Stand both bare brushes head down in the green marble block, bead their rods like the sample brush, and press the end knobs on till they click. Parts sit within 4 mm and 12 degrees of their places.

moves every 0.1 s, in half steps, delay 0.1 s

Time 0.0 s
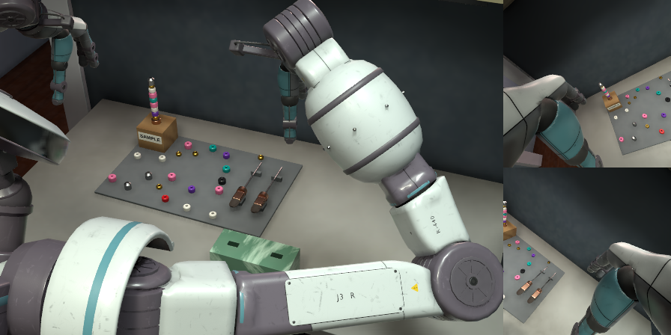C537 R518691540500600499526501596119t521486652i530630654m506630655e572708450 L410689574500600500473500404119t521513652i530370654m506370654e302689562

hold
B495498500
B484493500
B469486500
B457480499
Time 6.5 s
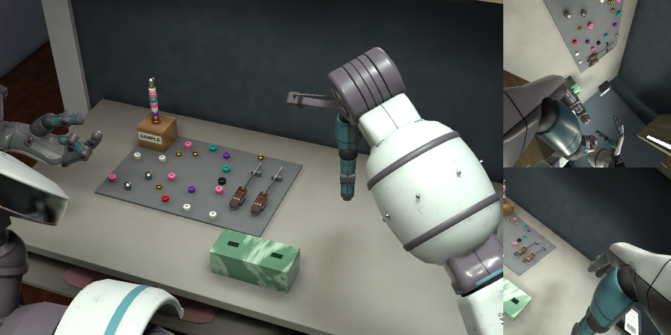C537 R539690501500600499527501596119t521486652i530630654m506630655e580699393 L419702549580444477444417503012t522465653i523419654m508446593e267726494

L530510505465480488500e500510496
L530508505465480488500
L528508506465480488500
L528506504465482488500
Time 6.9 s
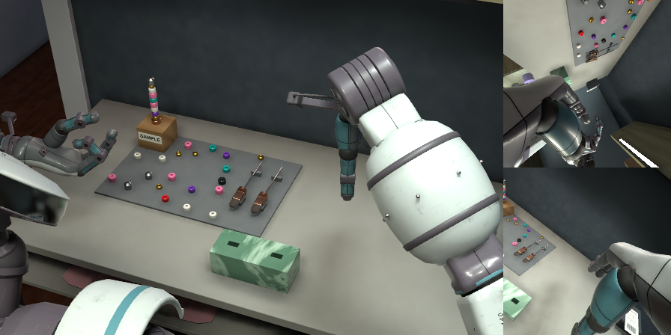C537 R539690501500600499527501596119t521486652i530630654m506630655e580699393 L425703551577436504436425515012t522465653i523419654m508446593e268729494

L527506502465484488500
L528504504464486487500
L528502504464486487500
L528504504462488487500
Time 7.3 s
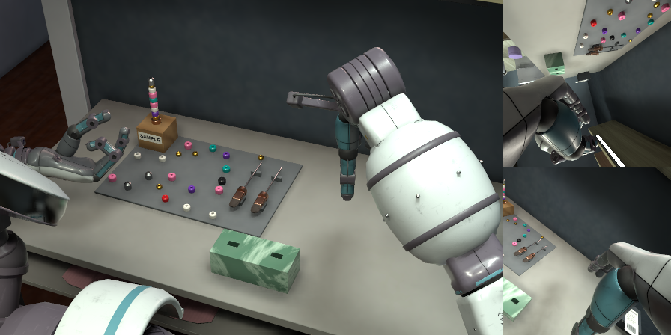C537 R539690501500600499527501596119t521486652i530630654m506630655e580699393 L431704553569433529428436526012t522465653i523419654m508446593e271734495

L529504501462488487500
L529504503462490487500
L529502503463492489500
L531504507461492490500
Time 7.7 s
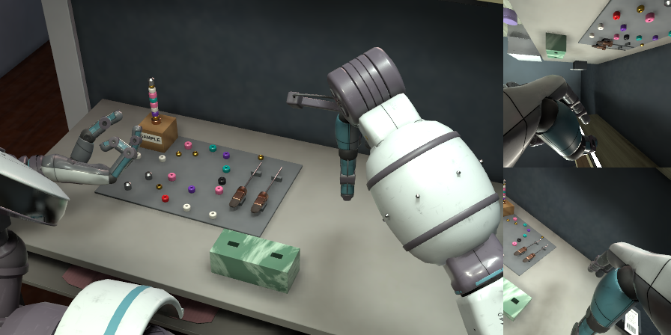C537 R539690501500600499527501596119t521486652i530630654m506630655e580699393 L437705555561439551421451536012t522465653i523419654m508446593e276739498

L535506505459494491500
L538506508460496493500
L542508508459496495500
L546510511460498497500e537488543
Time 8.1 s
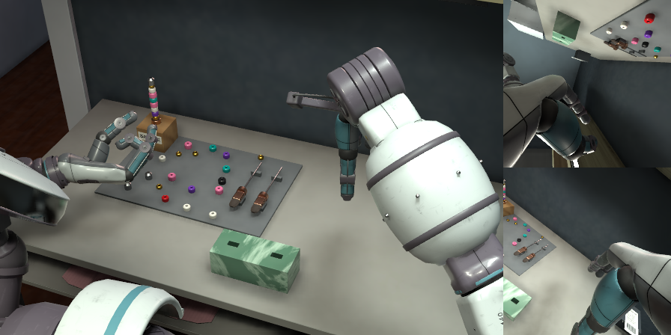C537 R539690501500600499527501596119t521486652i530630654m506630655e580699393 L444707557555453569417467545012t522465653i523419654m508446593e283739505

L548512511459498500500e539480547
L549514514458500504500e540468550
L549516514459500506500e540454555
L550518516460500508500e540446555
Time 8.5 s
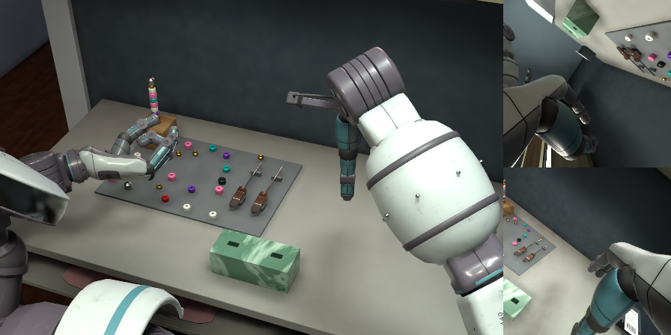C537 R539690501500600499527501596119t521486652i530630654m506630655e580699393 L455711560555476580417480552012t522465653i523419654m508446593e292735515

L547520520460498512500e542438554
L545520520460498514500e545434553
L541520522461496516500
L540520523462494518500
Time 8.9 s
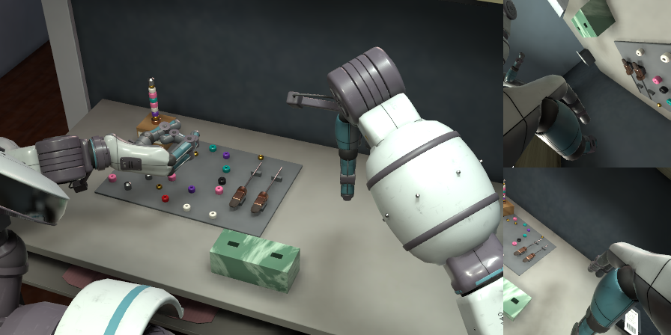C537 R539691501500600499527501596119t521486652i530630654m506630655e580699393 L464717564555504584417488555012t522465653i523419654m508446593e301723525

L535518522462494518500
L532520519462492518500
L527518517463492520500
L526518515463490520500
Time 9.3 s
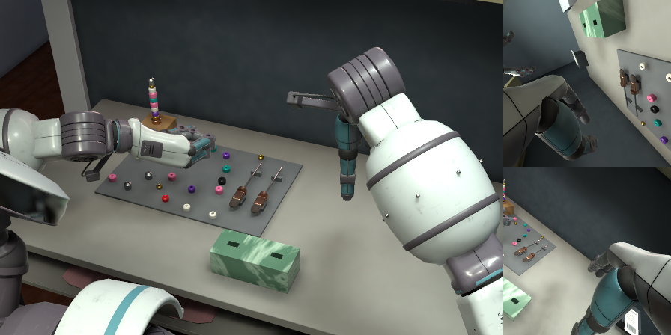C537 R539690501500600499527501596119t521486652i530630654m506630655e580699393 L471722568547533582416491553012t522465653i523419654m508446593e311710533

L524516512464490517500
L526520506464490517500
L527520502464490517500
L528520499462490518500
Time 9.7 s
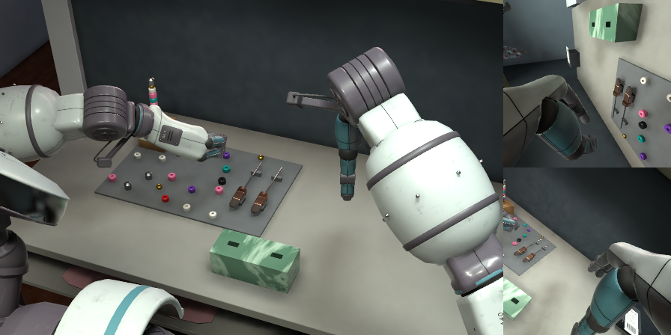C537 R539690501500600499527501596119t521486652i530630654m506630655e580699393 L476728569536558573413493549012t522465653i523419654m508446593e322703538

L530520499462490518500
L533520497464490517500e564474519
L536524494463492515500e565480516
L537522496463492515500
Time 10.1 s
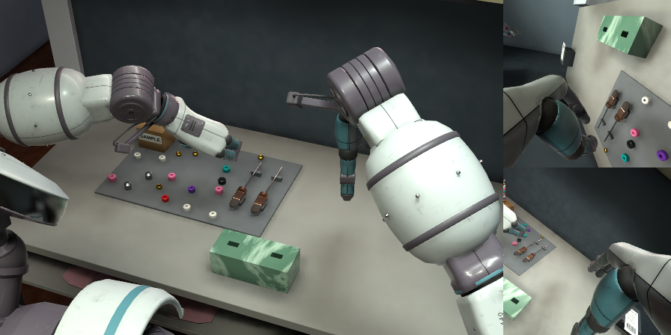C537 R539690501500600499527501596119t521486652i530630654m506630655e580699393 L482733568523579557411494545012t522465653i523419654m508446593e335698542

L538524497464492517500
L540524498464492517500
L543526500464494517500
L543526504464494517500
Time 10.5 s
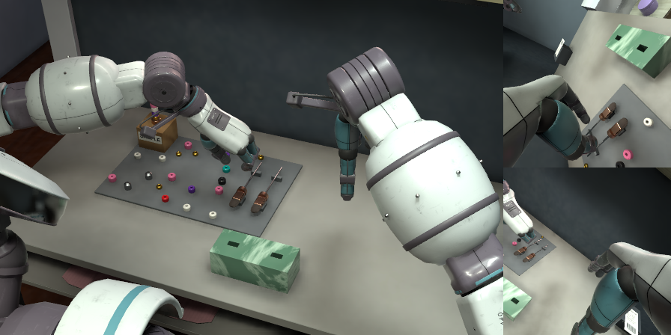C537 R539690501500600499527501596119t521486652i530630654m506630655e580699393 L489739566510593534409494542012t522465653i523419654m508446593e351698544

L542526507464494517500
L543526510464494517500
L537522511469496515500e583502496
L527516508477498512500
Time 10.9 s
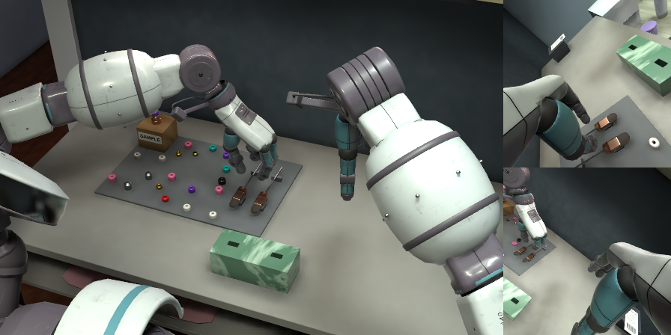C537 R539691501500600499527501596119t521486652i530630654m506630655e580699393 L497745567497600509409493540012t522465653i523419654m508446593e370700544

L513508505488498507500
hold
hold
hold
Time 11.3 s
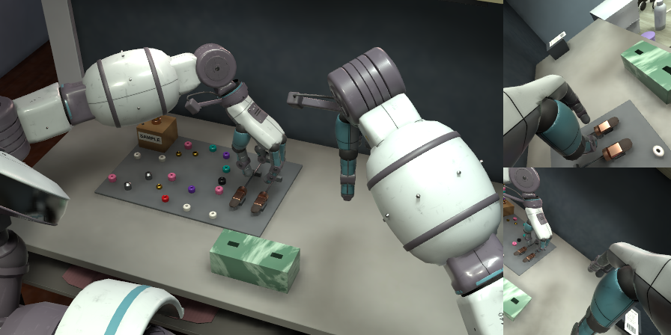C537 R539690501500600499527501596119t521486652i530630654m506630655e580699393 L499746567494600504409493540012t522465653i523419654m508446593e374700543

hold
hold
L505508502493500503500
L508518503483498507500
L514530503475498513500
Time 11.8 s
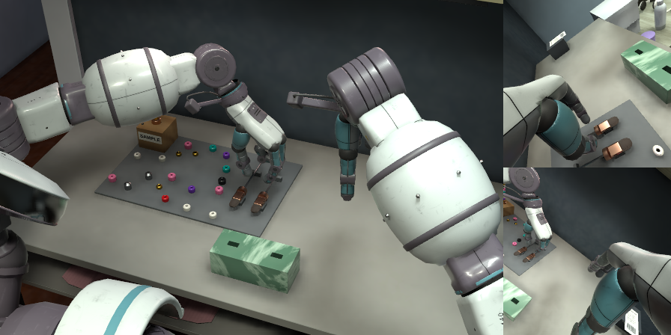C537 R539690501500600499527501596119t521486652i530630654m506630655e580699393 L499746567492600501409493540012t522465653i523419654m508446593e378701542

L516536502471498514500
L518538501471498514500
L514534503475498513500
L509528501482498509500
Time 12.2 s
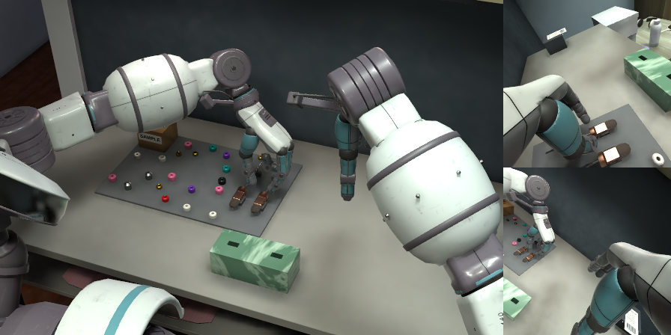C537 R539691501500600499527501596119t521486652i530630654m506630655e580699393 L502753567483597480409492540012t522465653i523419654m508446593e392705539

L504526498
L502524499
L500522500500500500500
L500514500
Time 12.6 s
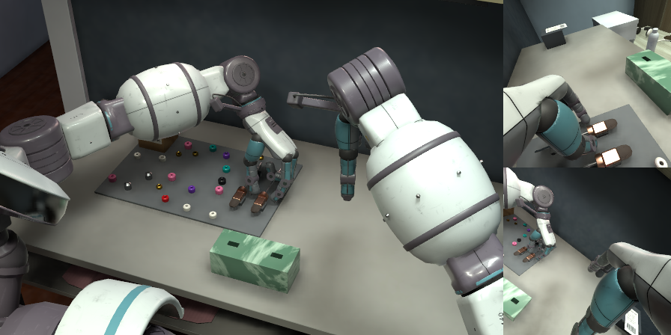C537 R539690501500600499527501596119t521486652i530630654m506630655e580699393 L503759566480595475409491540012t522465653i523419654m508446593e395708537

hold
Lt500497500i500501501
Lt500496500i500502501
Lt500496500i500502500
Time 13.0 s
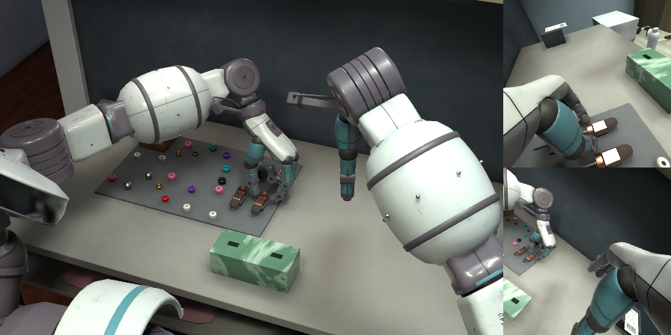C537 R539690501500600499527501596119t521486652i530630654m506630655e580699393 L503759566481595474409492540010t522464653i524420655m508446593e396708537

Lt500496500i500505500
Lt499496500
Lt500501500i499500500
Lt500496498i500504498m500500498
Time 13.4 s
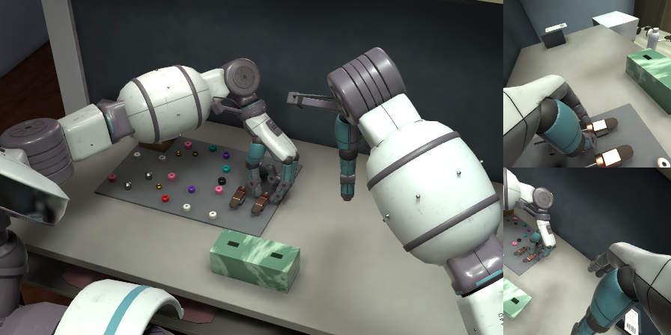C537 R539690501500600499527501596119t521486652i530630654m506630655e580699393 L503759566481595474409492540007t521461653i523422655m508446593e396708537

Lt501490497i501509497m500501496
Lt501486496i502513496
Lm500500496
Lt501489497m501500496
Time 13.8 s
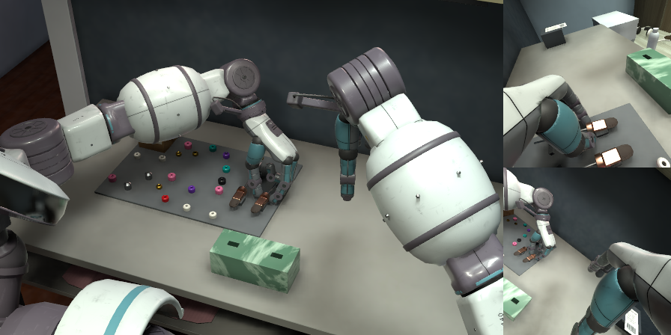C537 R539690501500600499527501596119t521486652i530630654m506630655e580699393 L503759566481595474409492540004t521459652i524423654m508446589e396709537

Lm501500496
Lm500500496
Lm500500496
hold
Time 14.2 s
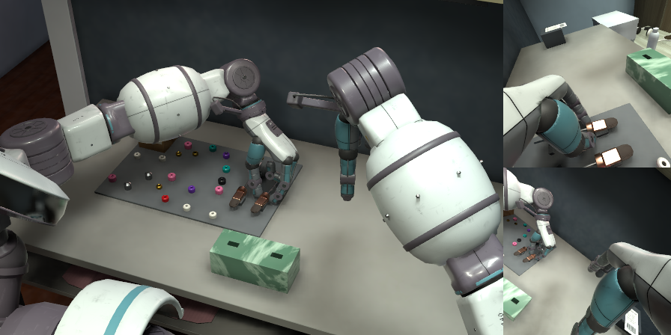C537 R539690501500600499527501596119t521486652i530630654m506630655e580699393 L503759566481595474409492540004t521459652i524423654m509446584e396709537

L498492501m500500496e497486503
L498468501
L499442498502500499500t502491497i502510497m500499497
L500426496506500498500t501495499i501506499
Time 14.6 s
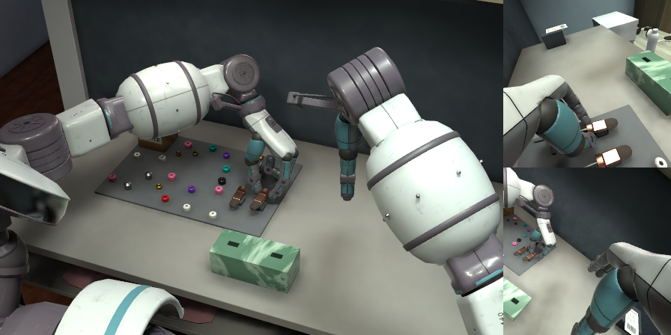C537 R539691501500600499527501596119t521486652i530630654m506630655e580699393 L503753566480595475409492540004t521459653i524423654m509446580e395705538

L499424492516502496500t501496499i500504499m500499499
L499424487527502491500e449450517
L498430479534502488500
L499436470536502487500t501495499i501505499
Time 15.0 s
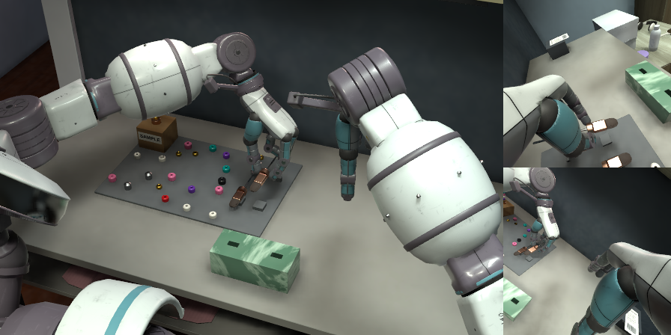C537 R539690501500600499527501596119t521486652i530630654m506630655e580699393 L503738564485599492409490539006t522460653i523422654m509445579e385695541

L501450456535502486500
L504466442535502486500t501494499i501506499
L506480437535502486500t501495499i501505499e447468507
L505490439536502487500
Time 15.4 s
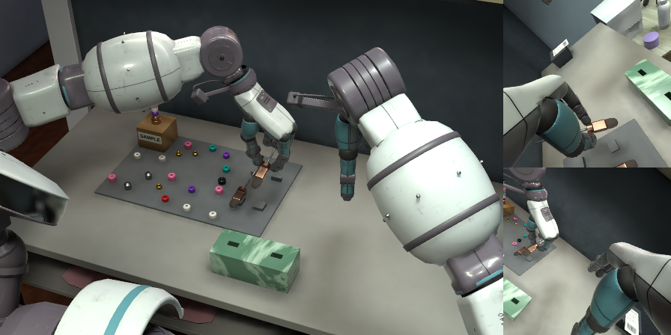C537 R539691501500600499527501596119t521486652i530630654m506630655e580699393 L504731555495598518408489538006t522460653i524422655m509445579e373688543

L502494443536502487500
L503500440535504486500t501493498i501507498
L505502438535504486500t500496499i500505499
L505508433536502487500t500494498i500506498
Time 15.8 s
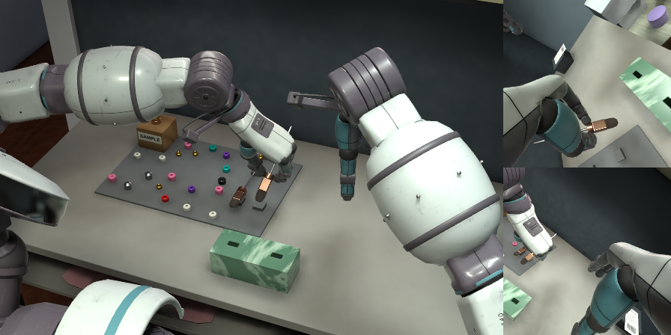C537 R539690501500600499527501596119t521486652i530630654m506630655e580699393 L505730543505590543407488536006t522460653i524423655m509445579e367683544

L506508430538502487500t500495499e499480498
L507510428538502487500t501493498i501507498
L506510430536502487500t501492498i501508498
L505512433536502487500t501490497i501509497
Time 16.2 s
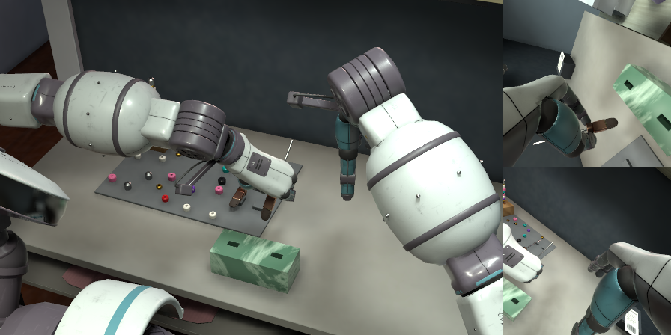C537 R539690501500600499527501596119t521486652i530630654m506630655e580699393 L506731530514574566407488534006t522460653i524423654m509445579e368681543

L505514439538502487500t501489497i501510497
L507514443538502487500t502488497i502512497
L507514448537502489500e543514495
L506512446533502491500t501487497e549512493
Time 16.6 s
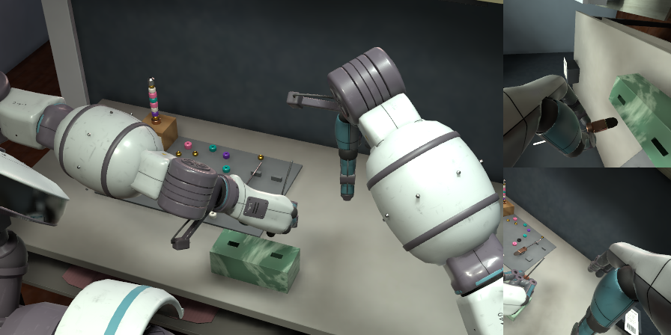C537 R539690501500600499527501596119t521486652i530630654m506630655e580699393 L508733519521553582406488532005t522459653i524423655m509445579e376686543

L505514448523502493500i502512496e543516495
L504522453e539520495
L505518470504500498500
L503508486t501492498i501508498
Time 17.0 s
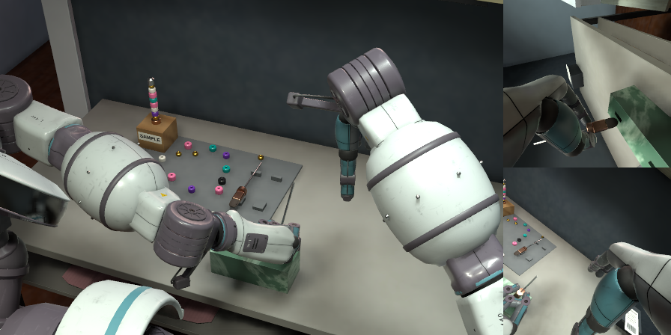C537 R539690501500600499527501596119t521486652i530630654m506630655e580699393 L509736510524543587406489531005t522459653i524423654m509445579e384689542

Lt501495498i500504499
hold
L500500500
Lm500500501
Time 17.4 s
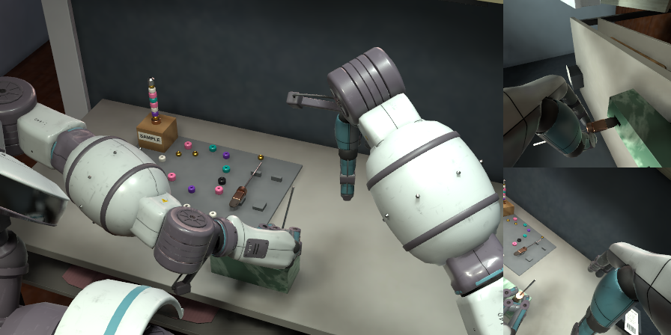C537 R539690501500600499527501596119t521486652i530630654m506630655e580699393 L509736509524543587406489531006t522460653i523423655m509445579e384689542

L500496500
L499494503499500498500
L499494507495498493500
R500500500 L499500507492498492500
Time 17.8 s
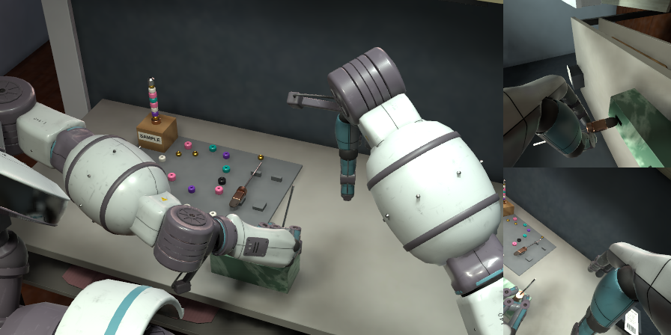C537 R539690501500600499527501596119t521486652i530630654m506630655e580699393 L509735510524544587405491531006t522460653i523422655m509445580e383690542

L498506505
L498510501499500498500
L499510498
L497512497
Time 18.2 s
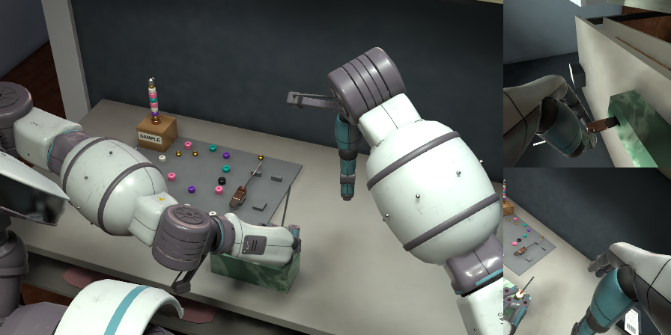C537 R539690501500600499527501596119t521486652i530630654m506630655e580699393 L508737510525545586405494531006t522460653i523422655m509445580e381693542

L497512499
L497512499
L497510499
L497510497
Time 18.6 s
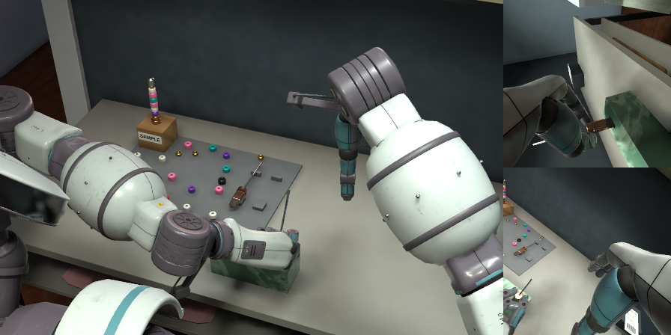C537 R539690501500600499527501596119t521486652i530630654m506630655e580699393 L508739510525545586405494531006t522460653i523422655m509445580e381695542

L497510499e498502501
L499512498e500502500
L499512498e500506500
L497512499501500497500e496510502
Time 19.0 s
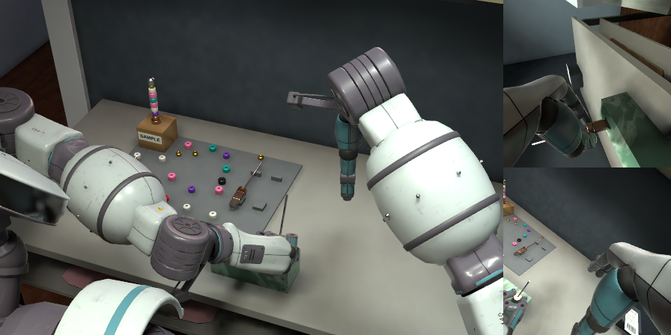C537 R539690501500600499527501596119t521486652i530630654m506630655e580699393 L508741509525545586405494531006t522460653i523422655m509445580e381696542

L496512500503500492500
L497512497507500491500
L497514497507500491500t500495499i501506498
L497514497506500489500
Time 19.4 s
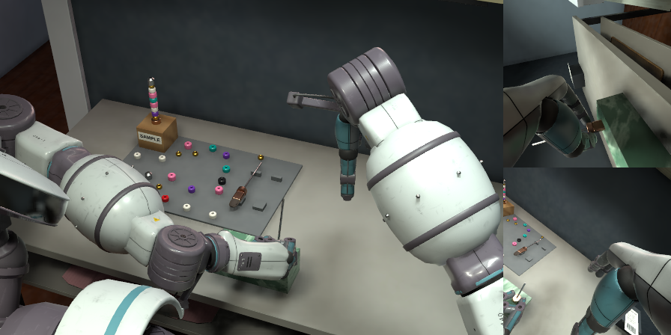C537 R539690501500600499527501596119t521486652i530630654m506630655e580699393 L507744509527541587405498531006t522460653i523423654m509445580e380700542

L497514497506500489500i501505499
L497514497507500491500
L497512499507500491500
L497510499505500491500
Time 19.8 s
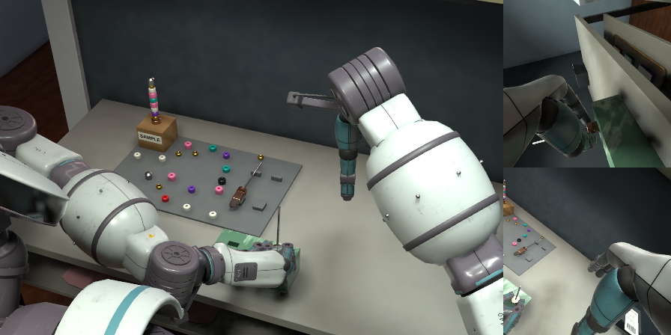C537 R539690501500600499527501596119t521486652i530630654m506630655e580699393 L506746509530535589405504531006t522460653i524422655m509445580e379706542

hold
hold
hold
hold
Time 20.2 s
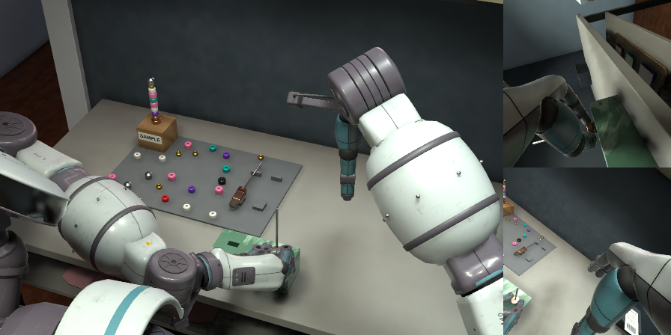C537 R539690501500600499527501596119t521486652i530630654m506630655e580699393 L506747509531533589405506531006t522460653i524422655m509445580e379708542

Lt500498499i500503499
Lt500499500i500500501
Lt500501500i500499500
hold
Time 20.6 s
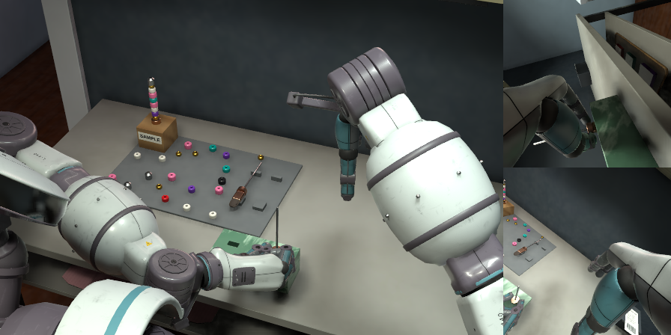C537 R539690501500600499527501596119t521486652i530630654m506630655e580699393 L506747509531533589405506531007t522461653i524421655m509445580e379708542

Lt500501500i500499499
Lt500501500
Lt500504500i499496500
Lt500505500m500501505
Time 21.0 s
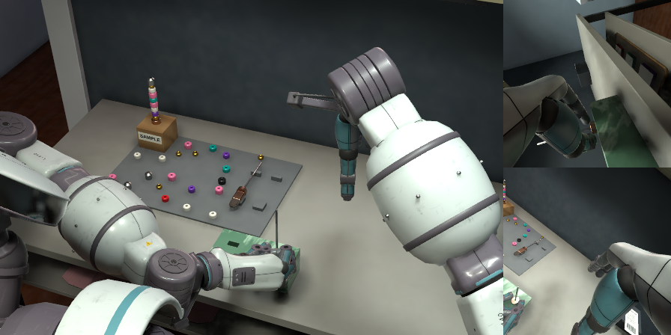C537 R539690501500600499527501596119t521486652i530630654m506630655e580699393 L506747509531533589405506531010t522462653i523419654m509445580e379708542

Lm500501508
Lm500501509
L495496489t500499500i500501500m499500508
L486486471t500495499i500505499m500500504e510492498
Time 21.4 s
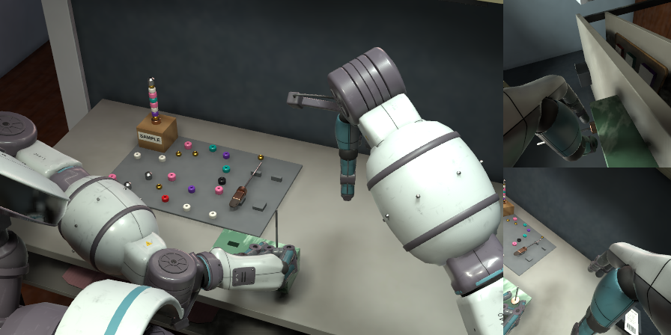C537 R539690501500600499527501596119t521486652i530630654m506630655e580699393 L506747508531533589405506531014t521466653i523417655m509446590e379708542

L471472460494502502500t500500501i500501500m500499503e499476503
L454458463484502509500t500496499i500504499m500499500
L443450476473500513500t500502501i500499501m500500501
L437446494467500516500
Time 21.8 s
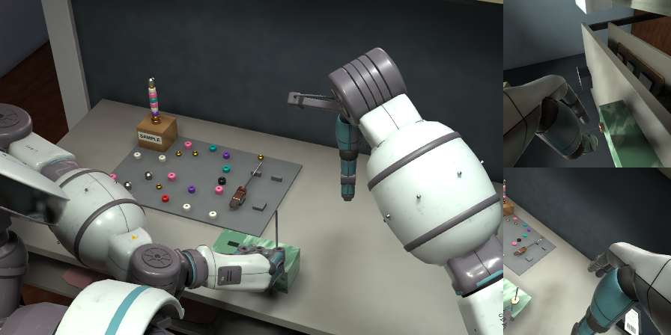C537 R539690501500600499527501596119t521486652i530630654m506630655e580699393 L497739501530543585405504531010t522463653i523420654m509445592e375702543

L443452519466500516500m500500501
L454462545466500516500e402446508
L469476562465500514500e408452501
L484486565463500515500
